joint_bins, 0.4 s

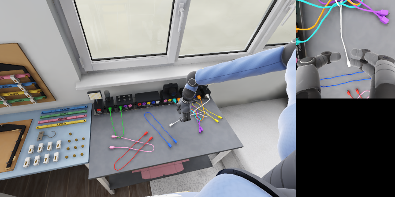R joints 82 56 -123 100 -50 -11 -49, 650 -402 75, 2 -2 -100, -100 0 -2, 24, tips 0 -24 158, 15 23 160, -15 23 160. Torso joints 892. Base. Head -16 49. Camera 132 37 961, 63 -21 -75, -28 -96 3

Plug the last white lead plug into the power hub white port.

128 111 123 135 128 125 94 40 128 128 128 128 128 128 128 128 128 128 128 128 128 128 128
